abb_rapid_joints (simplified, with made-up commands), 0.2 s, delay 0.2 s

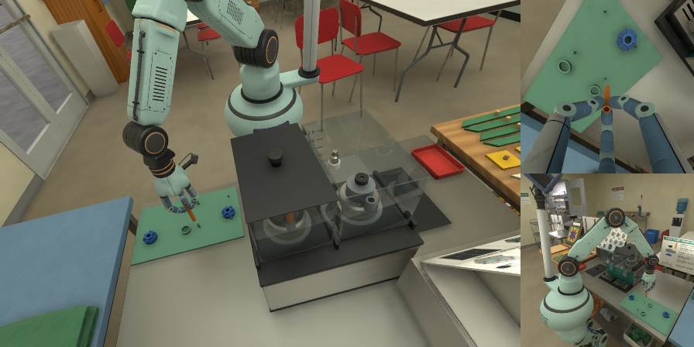R joints 41 36 103 10 36 -61, 355 -334 857, 0 1 -100, 98 20 0, 7, tips 0 -13 146, 10 5 146, -10 5 146. Torso joints 269. Base. Camera 868 -132 1418, -71 5 -70, 21 97 -15
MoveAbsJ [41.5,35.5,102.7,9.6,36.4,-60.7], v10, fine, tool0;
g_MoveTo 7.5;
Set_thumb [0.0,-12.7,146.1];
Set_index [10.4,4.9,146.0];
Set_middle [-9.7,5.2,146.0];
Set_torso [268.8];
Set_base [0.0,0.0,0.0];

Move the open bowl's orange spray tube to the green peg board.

MoveAbsJ [41.4,36.5,102.8,9.7,35.0,-60.8], v20, fine, tool0;
g_MoveTo 0.0;
Set_thumb [0.0,-5.2,142.5];
Set_index [1.9,-0.7,141.1];
Set_middle [-0.8,0.2,140.7];
Set_base [-0.2,0.0,0.0];
